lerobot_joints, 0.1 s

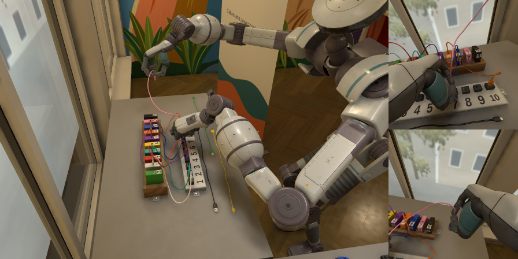R joints 99 61 -53 108 63 -69 60, 807 -276 241, 12 36 -93, 98 -17 6, 0, tips 24 46 134, 28 66 136, 8 56 79. L joints 86 31 -65 118 27 -84 90, 707 -62 59, 10 -37 -92, -99 -17 -4, 0, tips 25 -47 132, 28 -67 134, 9 -54 85. Torso joints 370. Base. Camera 811 942 880, -12 -78 -61, -99 15 0
{"right_j1.pos": 99.2, "right_j2.pos": 60.5, "right_j3.pos": -53.5, "right_j4.pos": 107.8, "right_j5.pos": 63.5, "right_j6.pos": -68.6, "right_j7.pos": 59.8, "right_grip.pos": 0, "right_thumb_x.pos": 24.2, "right_thumb_y.pos": 46.3, "right_thumb_z.pos": 134.0, "right_index_x.pos": 27.9, "right_index_y.pos": 66.3, "right_index_z.pos": 136.4, "right_middle_x.pos": 8.4, "right_middle_y.pos": 56.3, "right_middle_z.pos": 78.7, "left_j1.pos": 86.0, "left_j2.pos": 30.6, "left_j3.pos": -65.1, "left_j4.pos": 118.2, "left_j5.pos": 26.8, "left_j6.pos": -83.6, "left_j7.pos": 89.6, "left_grip.pos": 0, "left_thumb_x.pos": 24.9, "left_thumb_y.pos": -46.5, "left_thumb_z.pos": 132.4, "left_index_x.pos": 28.2, "left_index_y.pos": -67.0, "left_index_z.pos": 134.2, "left_middle_x.pos": 9.0, "left_middle_y.pos": -54.4, "left_middle_z.pos": 84.5, "t1.pos": 369.6, "forward.pos": 0.0, "left.pos": 0.0, "turn_left.pos": 0.0}

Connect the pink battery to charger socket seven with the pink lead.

{"right_j1.pos": 99.2, "right_j2.pos": 60.5, "right_j3.pos": -53.5, "right_j4.pos": 107.8, "right_j5.pos": 63.4, "right_j6.pos": -68.5, "right_j7.pos": 59.8, "right_grip.pos": 0, "right_thumb_x.pos": 27.7, "right_thumb_y.pos": 70.9, "right_thumb_z.pos": 118.5, "right_index_x.pos": 32.6, "right_index_y.pos": 42.6, "right_index_z.pos": 119.2, "right_middle_x.pos": 8.5, "right_middle_y.pos": 56.4, "right_middle_z.pos": 78.7, "left_j1.pos": 86.1, "left_j2.pos": 30.7, "left_j3.pos": -65.1, "left_j4.pos": 118.1, "left_j5.pos": 26.8, "left_j6.pos": -83.7, "left_j7.pos": 89.6, "left_grip.pos": 7, "left_thumb_x.pos": 23.9, "left_thumb_y.pos": -37.5, "left_thumb_z.pos": 133.3, "left_index_x.pos": 26.2, "left_index_y.pos": -80.0, "left_index_z.pos": 135.2, "left_middle_x.pos": 8.0, "left_middle_y.pos": -55.4, "left_middle_z.pos": 92.5, "t1.pos": 369.7, "forward.pos": -0.1, "left.pos": -0.1, "turn_left.pos": 0.0}
